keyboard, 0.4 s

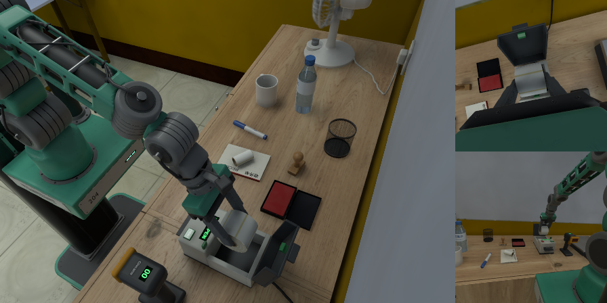R -30 638 322, 36 91 -19, -46 0 -89, 62. Camera 804, -5 76 64, 100 7 0

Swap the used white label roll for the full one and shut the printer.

> a1 f17 x10
